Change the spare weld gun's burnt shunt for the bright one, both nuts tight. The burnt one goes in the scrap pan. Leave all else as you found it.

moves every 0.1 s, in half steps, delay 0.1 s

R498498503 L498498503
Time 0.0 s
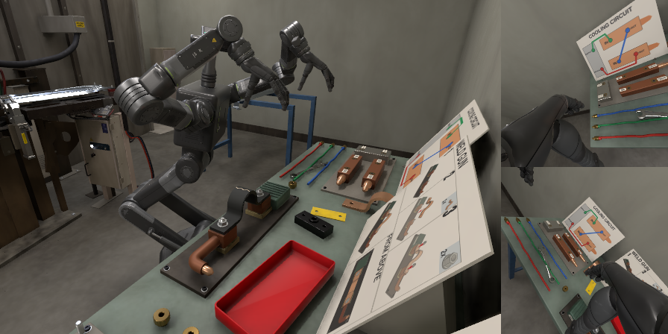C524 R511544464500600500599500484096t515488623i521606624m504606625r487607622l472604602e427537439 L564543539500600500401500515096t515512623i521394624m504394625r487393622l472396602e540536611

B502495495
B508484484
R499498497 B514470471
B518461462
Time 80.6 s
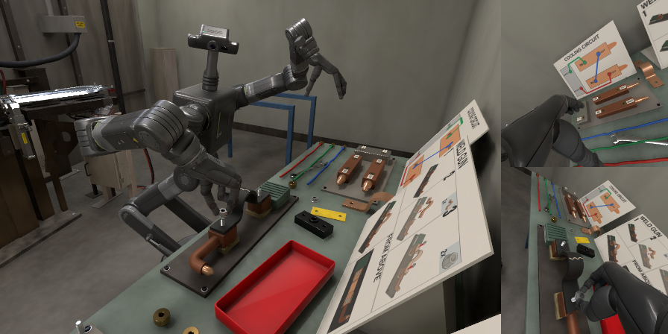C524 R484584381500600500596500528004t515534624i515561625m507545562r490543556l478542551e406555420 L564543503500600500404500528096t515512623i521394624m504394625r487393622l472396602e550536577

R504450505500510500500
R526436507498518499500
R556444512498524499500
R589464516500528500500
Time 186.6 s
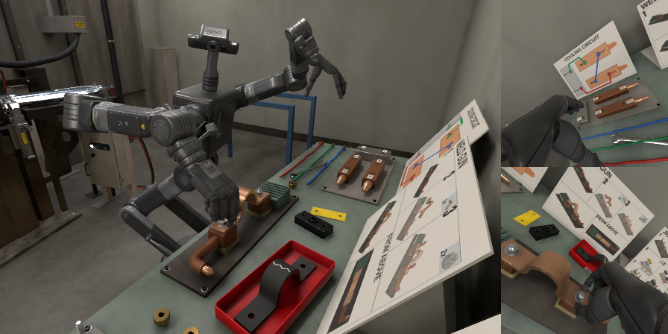C524 R484590381500600500589500455013t515527625i515566625m507543574r490540566l479539559e395543431 L564543503500600500404500528096t515512623i521394624m504394625r487393622l472396602e550537576

R501496503499388502500t500506500i501495500
R501496503498394499500t500506500i501495500
R501498503501432498500t500505500i501495500
R499498502500472500500t500501500i500495500
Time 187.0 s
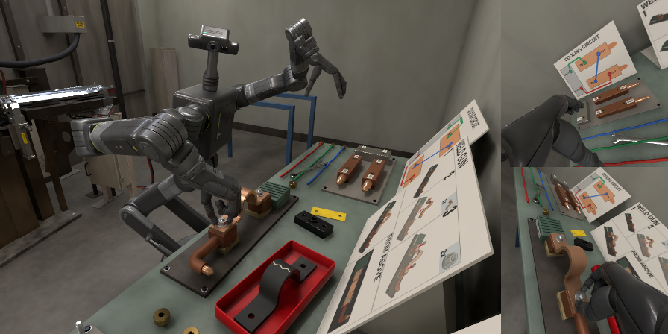C524 R484590381501600500597499526005t515532625i516561626m506543574r490540566l479539559e404557421 L564543503500600500404500528096t515512623i521394624m504394625r487393622l472396602e550537576

Rt500505498i500497499
Rt500509497i501493497m500500498r500500498l500500499
Rt501513496i502489496m500500497r500500497l500500497
Rm500500497r500500497l501500497
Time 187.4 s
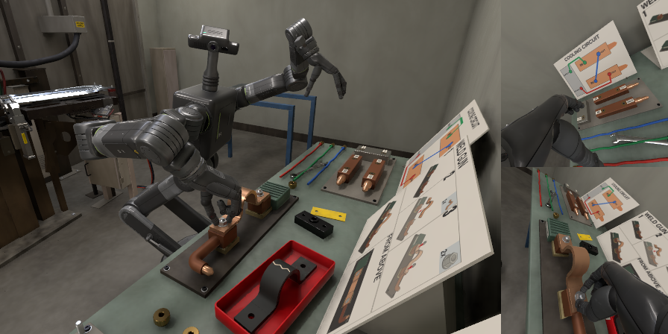C524 R484590381500600500596500528004t515533624i516561625m507543573r490540565l479539559e405557420 L564543503500600500404500528096t515512623i521394624m504394625r487393622l472396602e550537576

Rm500500497r500500497
R498496503500532500500m500500497r500500497l501501498
R499496502499576502500t500512496m500500497r500500497l500500498
R498496503499604502500
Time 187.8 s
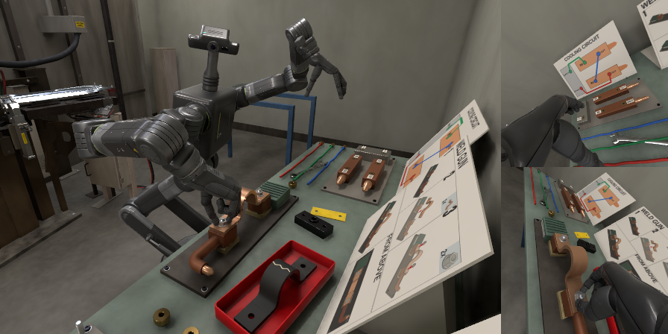C524 R484590381500600500599500516003t515533624i516560625m507544569r490540561l479540555e404556421 L564543502500600500404500528096t515512623i521394624m504394625r487393622l472396602e550537576

R498496503498606499500m500500497r500501497l500500498e453448544
R499496502498602499500
R499496502498598499500t503511497m500500497l500501498
R499498502498596499500m500500497r499501498
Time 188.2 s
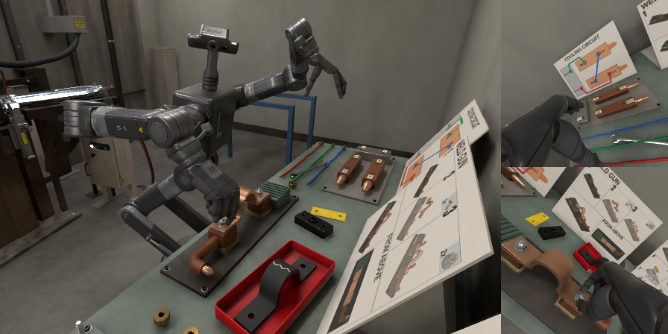C524 R484590381499600500586501449003t514534624i516561625m507544566r490541558l479540553e395547429 L564543503500600500404500528096t515512623i521394624m504394625r487393622l472396602e550537576

R499496502498598499500e522454502
R499496502500600500500m500501499r500501499l500501499e537480483
R499496502500606500500
R499496502500612500500
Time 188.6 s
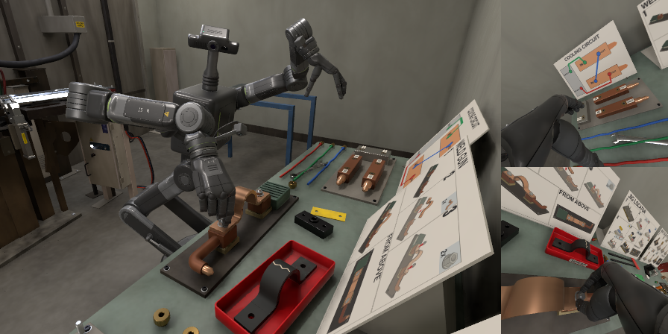C524 R484590381499600500538500407004t515534624i516561625m507544563r490542556l478541551e398537430 L564543503500600500404500528096t515512623i521394624m504394625r487393622l472396602e550537576

R499496502498616499500r499501499l500501499
R499496502498608499500e585544440
R499496502500598500500
R499496502500588500500e578564452
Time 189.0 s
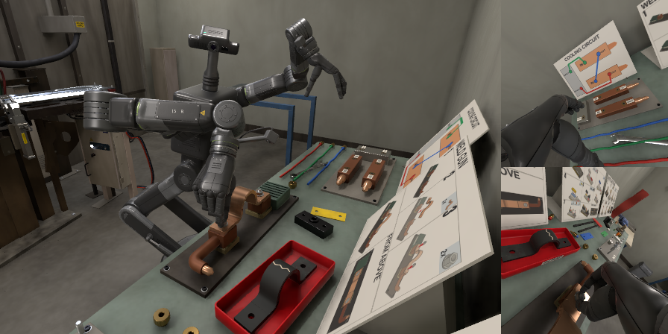C524 R484590381500600499466500406004t515533624i516560625m507545563r490543555l478542551e413540421 L564543503500600500404500528096t515512623i521394624m504394625r487393622l472396602e550537576

R496496502502578501500e565522472
R496496502500570500500e554468494
R498496503500566500500e553428510
R498496503500580500500e572402522
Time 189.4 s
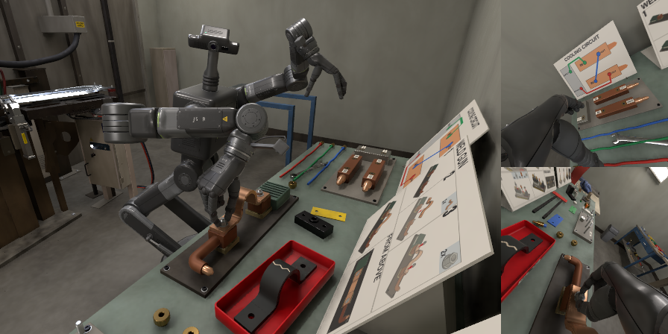C524 R484590381500600500424500435004t514533625i516560625m507545563r489543555l478542550e425545415 L564543503500600500404500528096t515512623i521394624m504394625r487393622l472396602e550537576

R498496503503600499500t503511497i501491497e593394533
R499496502501586498500t501505499i500496499e585418530
R499496502501550498500t499500500i500501500
R499496502501518498500t500499500i500501500e521482508
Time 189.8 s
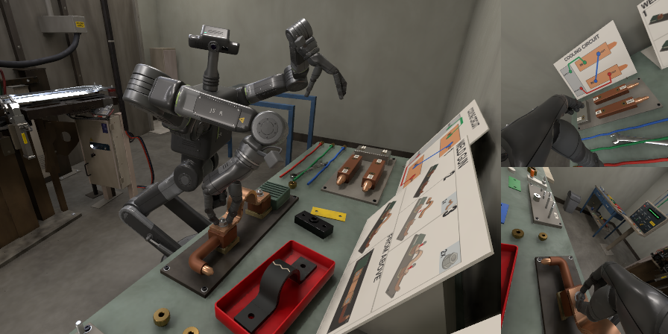C524 R484590381499600500401499485005t514532625i516560625m507545563r489543555l478542550e440527420 L564543503500600500404500528096t515512623i521394624m504394625r487393622l472396602e550537576

Rt501498500i500501500
Rt501498500i500502500
R501498503500498500500t501497500i500504500
R501496503498466499500t501497500m500500502r500499504l501498504e492476516
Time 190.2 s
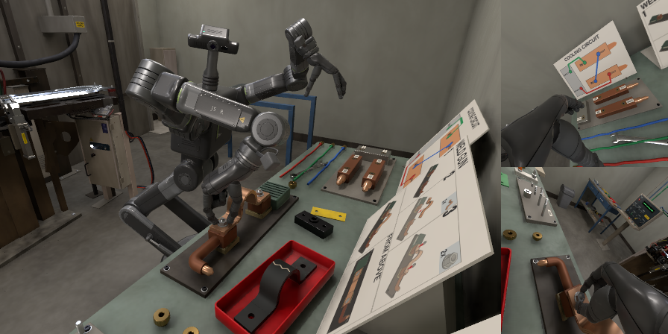C524 R484590381500600501401500489010t514529625i516563625m507545563r489543555l478542550e443525421 L564543503500600500404500528096t515512623i521394624m504394625r487393622l472396602e550537576

R499496502498422499500i499503500m500499507l500499503e464462527
R495496504500388500500m500498508r500498506l501498505
R495496504500378500500m500498505r500499503l500499503
R498498503500376500500m499499503r500500502
